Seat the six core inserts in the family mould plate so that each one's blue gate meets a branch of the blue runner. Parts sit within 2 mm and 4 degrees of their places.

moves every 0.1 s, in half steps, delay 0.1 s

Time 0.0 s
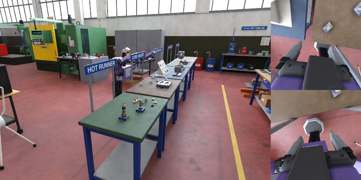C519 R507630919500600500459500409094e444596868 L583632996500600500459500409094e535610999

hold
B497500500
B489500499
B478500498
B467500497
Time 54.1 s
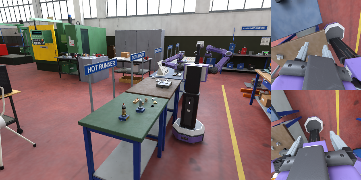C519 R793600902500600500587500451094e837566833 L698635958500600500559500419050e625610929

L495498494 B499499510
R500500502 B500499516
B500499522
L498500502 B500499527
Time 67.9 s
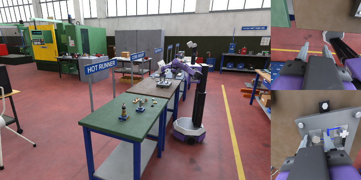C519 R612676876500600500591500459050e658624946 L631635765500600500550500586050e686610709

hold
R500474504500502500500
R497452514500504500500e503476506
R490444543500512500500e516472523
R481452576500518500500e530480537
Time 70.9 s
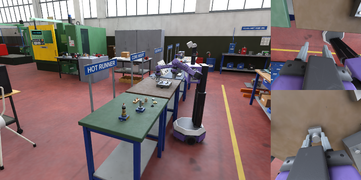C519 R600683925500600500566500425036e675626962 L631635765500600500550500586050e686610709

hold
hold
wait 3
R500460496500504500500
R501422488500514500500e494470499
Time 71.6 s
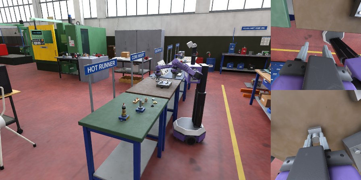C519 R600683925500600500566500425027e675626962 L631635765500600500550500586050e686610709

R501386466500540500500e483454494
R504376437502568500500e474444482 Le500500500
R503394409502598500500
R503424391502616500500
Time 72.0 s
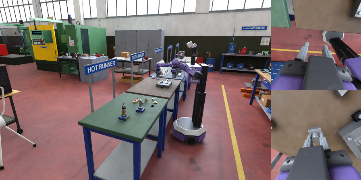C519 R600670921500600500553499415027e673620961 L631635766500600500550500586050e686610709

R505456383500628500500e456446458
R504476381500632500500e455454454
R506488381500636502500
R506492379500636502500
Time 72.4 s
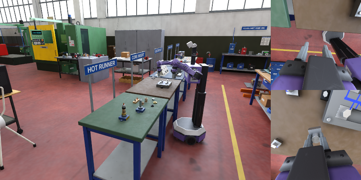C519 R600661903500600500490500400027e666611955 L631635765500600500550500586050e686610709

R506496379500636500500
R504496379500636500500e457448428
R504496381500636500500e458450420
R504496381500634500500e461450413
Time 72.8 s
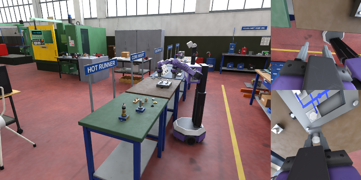C519 R601661884500600500426500433027e659603945 L631635765500600500550500586050e686610709

R505496385500632500500e467448409
R505496389500626500500e473450408
R505504405500610500500e478462418
R505514423500588500500
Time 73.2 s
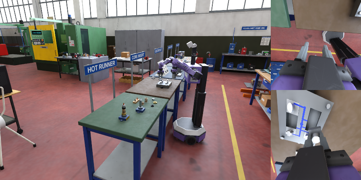C519 R602661866500600500400500498027e654595931 L631635765500600500550500586050e686610709

R503532447500560500500
R503542470500538500500
R501540486
R502530496
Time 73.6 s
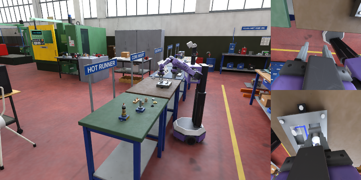C519 R603665855500600500407500537027e651593921 L631635765500600500550500586050e686610709

hold
R502506500
hold
hold
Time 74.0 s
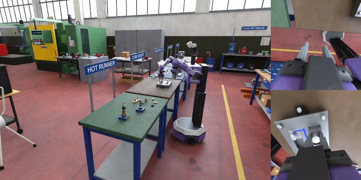C519 R603669855500600500409500541027e650594920 L631635765500600500550500586050e686610709

hold
R502500500
R502502500
R502508500
R502512500
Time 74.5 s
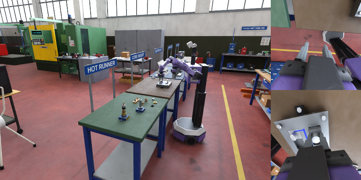C519 R603670855500600500409500541027e650594920 L631635765500600500550500586050e686610709

R502516498
R500518496
R500518496e494516499
R500518498
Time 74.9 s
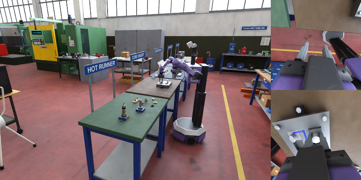C519 R603673854500600500409500541027e650595920 L631635765500600500550500586050e686610709

R500514500
R500510500
hold
hold
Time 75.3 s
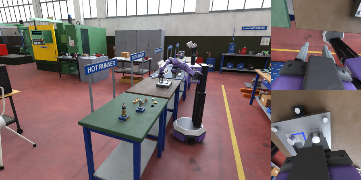C519 R603676854500600500409500541027e649598920 L631635765500600500551500586050e686610709

hold
R500502500500500500523
hold
hold
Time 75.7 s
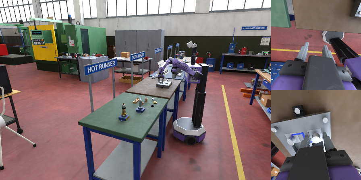C519 R603676854500600500409500541051e649598920 L631635765500600500550500586050e686610709

R502502500
hold
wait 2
R503474506500496500500
R510452515500488500500
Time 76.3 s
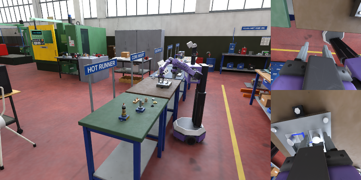C519 R603676854500600500409500541050e649598920 L631635765500600500550500586050e686610709

R527444548500464500500
R550452582500438500500e544488596
R572468618500412500500e561508633
R586484640500394500500e581526653
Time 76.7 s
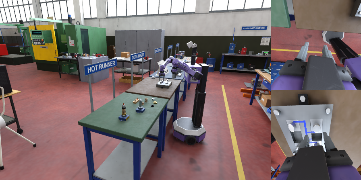C519 R607668862500600500402500521050e653594927 L631635765500600500550500586050e686610709

R593494654500384500500e600542657
R596500659500380500500e619552651
R598500659500378498500e636562639
R598502659502378498500
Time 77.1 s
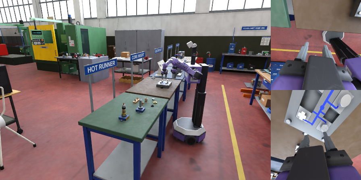C519 R621667886499600499408499461050e666599951 L631635765500600500551500586050e686610709

R595506651502384500500
R588514640502392500500
R574528615502410500500
R555540589502430498500
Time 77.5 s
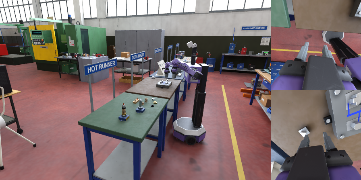C519 R635668909499600499448499415050e690609969 L631635765500600500550500586050e686610709

R536540557502454498500
R519534532
hold
R505510506
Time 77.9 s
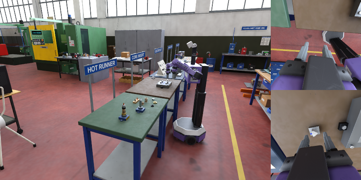C519 R640674919500600500471500404050e704615974 L631635765500600500550500586050e686610709

hold
hold
hold
R500516502
R498532502500498500486
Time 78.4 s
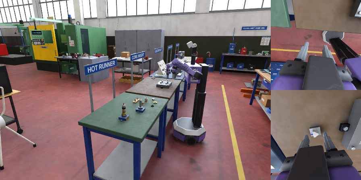C519 R641675919500600500472500404050e704616974 L631635765500600500550500586050e686610709

R498544502
R498546500500500500491
R500536500500500500500
R500524500
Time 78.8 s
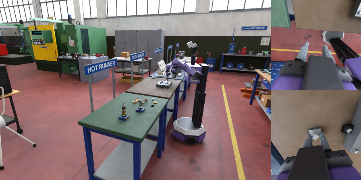C519 R641680919500600500472500404030e704617974 L631635765500600500550500586050e686610709

R500512500
hold
hold
R500502500500500500470
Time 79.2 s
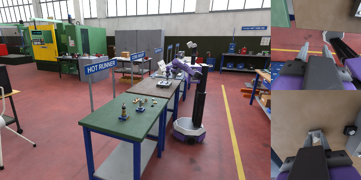C519 R641683919500600500472500404030e704617974 L631635765500600500550500586050e686610709

hold
hold
hold
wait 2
R498460496500504500500
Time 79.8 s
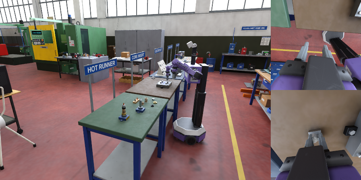C519 R641683919500600500472500404022e703617974 L631635765500600500550500586050e686610709

R493420489500512500500
R476382464500534500500
R459372434500558500500e425444477
R443388405500584500500e394430460
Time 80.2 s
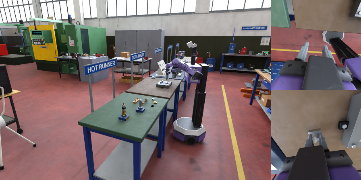C519 R639672917500600500462500407022e702615973 L631635766500600500550500586050e686610709

R429414386500600500500e376426442
R424448377500610500500
R422472375500614502500
R421488373500616502500
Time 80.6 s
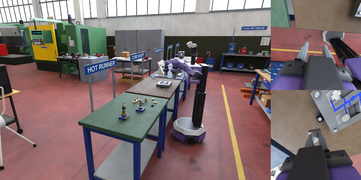C519 R628659899501600500421501439022e684604965 L631635765500600500550500586050e686610709

R421494373500616502500e395440390
R423498375500614502500e404448383
R426502383500608502500e418458383
R436514398500594502500e433472394
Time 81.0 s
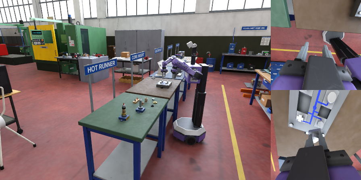C519 R616658880501600500400501497022e667594949 L631635765500600500550500586050e686610709

R448528417500578502500
R464546443500554502500
R479556468498532502500
R488550485498516500500
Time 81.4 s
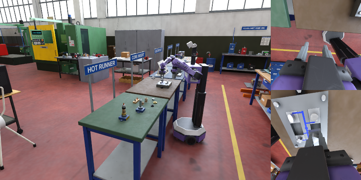C519 R608663867500600501407500536022e657590933 L631635765500600500550500586050e686610709

R496536496
R500520500
hold
hold
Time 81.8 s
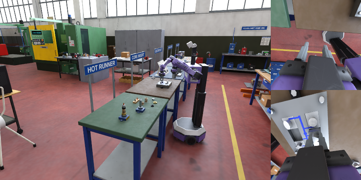C519 R607669866500600500409500541022e655592931 L631635765500600500550500586050e686610709

R500500500
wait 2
R500500500
R500504500
R500508500
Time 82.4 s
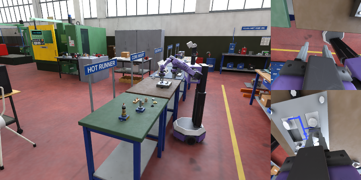C519 R607670865500600500409500541022e655593931 L631635765500600500550500586050e686610709

R500512502
R500516502
R500520502e494514503
R500520500e494516503
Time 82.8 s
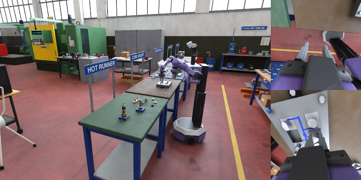C519 R607672866500600500409500541022e655594931 L631635765500600500550500586050e686610709

R500520500
R500516500
R500510500
R500504500
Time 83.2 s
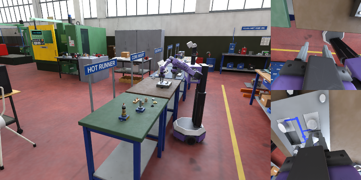C519 R607675866500600500409500541022e654596931 L631635765500600500550500586050e686610709

hold
hold
R500502500500502500529
hold
hold
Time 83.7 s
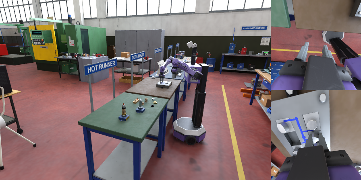C519 R607676866500600500409500541022e654596931 L631635765500600500550500586050e686610709

hold
hold
hold
R499472506500498500500
R496446520500494500500
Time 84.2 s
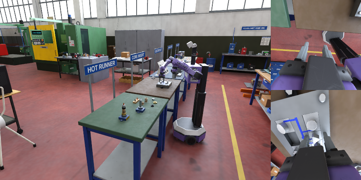C519 R607676866500600500409500541051e653596931 L631635765500600500550500586050e686610709

R490432557500484500500
R481438598500474500500e541494566
R474458641500464500500e551516587
R468478670500456500500e555532595
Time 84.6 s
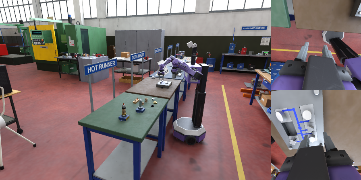C519 R605666875500600500406500533051e657593936 L631635765500600500550500586050e686610709

R466492686500452500500e557542591
R464498692502450500500e558540581
R463500695502450500500e553540567
R465500694502450500500e548540556
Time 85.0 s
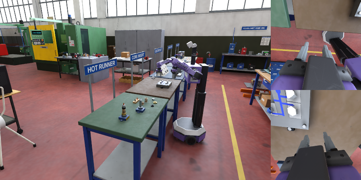C519 R599664903500600499400500508051e666599950 L631635765500600500550500586050e686610709

R465502696502450500500e538540544
R463502697502450500500e531538533
R463502697502450500500
R465504694502452500500
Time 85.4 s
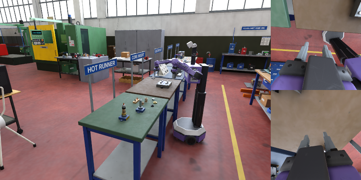C519 R593664934500600500402500480051e672605958 L631635765500600500550500586050e686610709

R466512686500454502500
R469526672500456502500
R474542641502464502500
R478554609502472502500
